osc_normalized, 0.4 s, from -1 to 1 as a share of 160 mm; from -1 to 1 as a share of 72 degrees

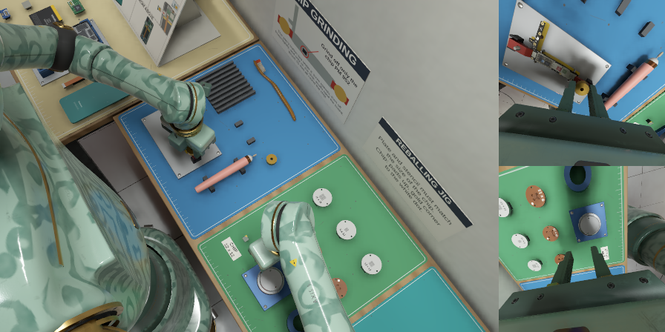R 348 -189 118, 1 0 -100, -100 0 -1, 34. L 331 120 51, -1 0 -100, 34 -94 0, 24. Base. Camera 189 -283 990, 23 29 -93, 84 -55 3

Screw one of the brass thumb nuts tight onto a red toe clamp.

[0.000, 0.000, 0.000, 0.000, 0.000, 0.000, 0.38, -0.010, 0.018, -0.006, 0.000, 0.000, 0.000, 1.00, 0.000, 0.000, 0.000]
